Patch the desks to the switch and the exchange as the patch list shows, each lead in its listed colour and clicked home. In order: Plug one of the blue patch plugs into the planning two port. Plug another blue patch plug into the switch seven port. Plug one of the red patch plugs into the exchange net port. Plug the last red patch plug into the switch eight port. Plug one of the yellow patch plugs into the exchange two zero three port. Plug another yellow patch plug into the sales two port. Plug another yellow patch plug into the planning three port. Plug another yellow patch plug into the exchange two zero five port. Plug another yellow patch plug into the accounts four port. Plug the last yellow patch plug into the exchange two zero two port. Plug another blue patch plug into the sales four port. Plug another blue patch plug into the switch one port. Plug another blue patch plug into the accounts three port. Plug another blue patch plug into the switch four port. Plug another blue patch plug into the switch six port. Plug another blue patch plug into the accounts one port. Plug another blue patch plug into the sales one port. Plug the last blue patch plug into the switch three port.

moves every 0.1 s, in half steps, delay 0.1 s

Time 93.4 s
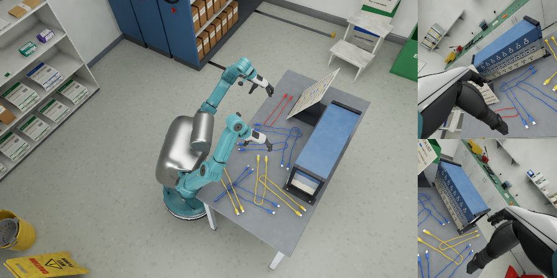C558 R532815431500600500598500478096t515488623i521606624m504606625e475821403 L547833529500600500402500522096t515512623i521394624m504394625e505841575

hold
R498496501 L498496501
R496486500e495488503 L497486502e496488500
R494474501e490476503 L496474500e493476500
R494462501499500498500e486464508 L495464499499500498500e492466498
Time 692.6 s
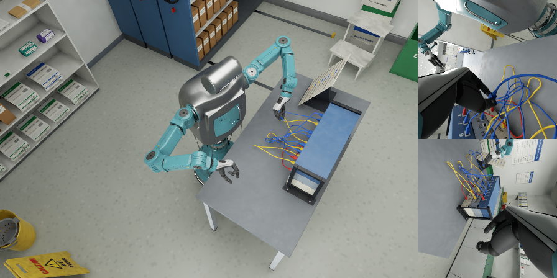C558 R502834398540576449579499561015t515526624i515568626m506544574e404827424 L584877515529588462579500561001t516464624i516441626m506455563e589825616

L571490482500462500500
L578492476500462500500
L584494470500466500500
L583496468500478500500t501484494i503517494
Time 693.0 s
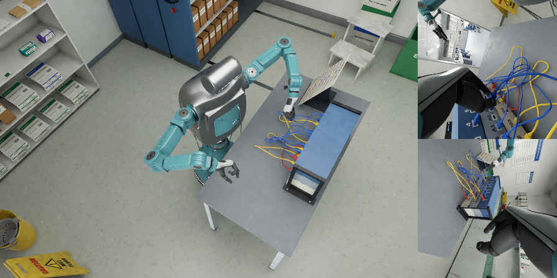C558 R502834398540576449579499561015t515526624i515568626m506544574e404827424 L601876511538588471560500580001t516464624i516441626m506455563e592827613

L578500467t502481493i504520492
L566502467t502478492i504522491
L557504467t503476490i504525489
L546504471t503474489i502528487
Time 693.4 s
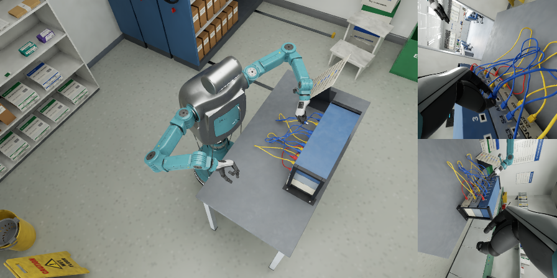C558 R502834398540576449579499561015t515526624i515568626m506544574e404827424 L616876504539588472557500582000t515463624i519441626m506455563e598832605

L534504478t504473488i503529486
L518502487t504476489i503526488
Lt503483494i502519493
Lt503488496i502514495
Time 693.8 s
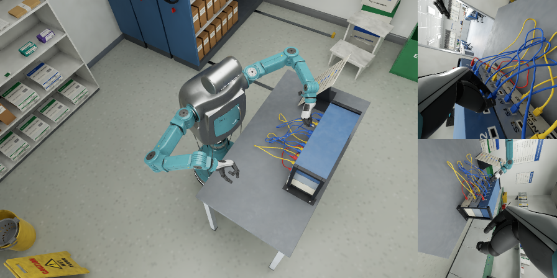C558 R502834398540576449579499561015t515526624i515568626m506544574e404827424 L620877500539588473557500582000t515463624i517441626m506455563e600835601

hold
hold
hold
hold
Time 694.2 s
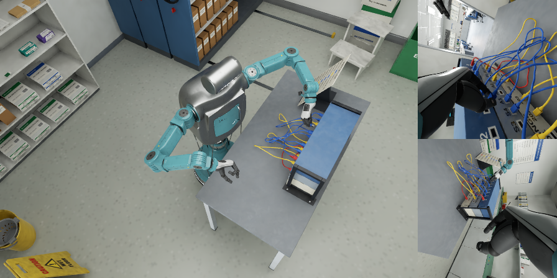C558 R502834398540576449579499561015t515526624i515568626m506544574e404827424 L620877501539588472557500582001t516464624i516441626m506455563e600835601

hold
hold
hold
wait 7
L484496512
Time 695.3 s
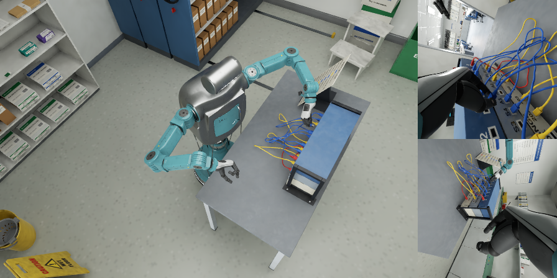C558 R502834398540576449579499561015t515526624i515568626m506544574e404827424 L620877501539588472557500582001t516464624i516441626m506455563e600835601

L467490526
L452482541501500497500
L448476546503502494500t502486495i503516494
L458474543510504485500t502483494i503518493
